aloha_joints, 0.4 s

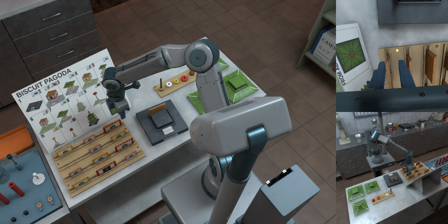R joints 17 41 57 103 -39 59 -34, 520 199 102, 0 -1 -100, -100 1 0, 24. Torso joints 483. Base. Camera -240 425 1195, 49 -30 -82, -53 -85 -1
[0.291, 0.708, 0.989, 1.791, -0.688, 1.035, -0.598, 0.22, 0.483, 0.000, 0.000, 0.000]

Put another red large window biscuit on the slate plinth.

[0.128, 0.799, 0.941, 1.674, -0.731, 1.055, -0.532, 0.22, 0.484, 0.000, 0.000, 0.000]
